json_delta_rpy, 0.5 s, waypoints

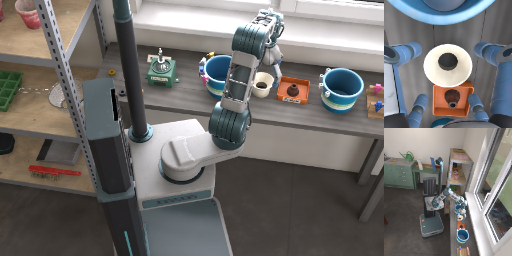R 451 362 104, 0 0 -100, 91 42 0, 115, tips 0 -67 157, 67 0 158, 0 67 157, -67 0 157. Base. Camera -66 -921 1494, 11 61 -79, 98 -19 -1

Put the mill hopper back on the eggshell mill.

{"arm": {"position": {"x": 0.0, "y": 0.0, "z": -40.0}, "rotation": {"roll": 0.6, "pitch": -0.7, "yaw": 0.0}, "grip": 0.70, "thumb": {"thumb_x": 0.0, "thumb_y": 2.9, "thumb_z": 0.0}, "index": {"index_x": -2.8, "index_y": 0.0, "index_z": 0.0}, "middle": {"middle_x": 0.0, "middle_y": -2.9, "middle_z": 0.0}, "ring": {"ring_x": 2.8, "ring_y": 0.0, "ring_z": 0.0}}, "base": {"forward": 0.3, "left": 0.0, "turn_left": 0.0}}
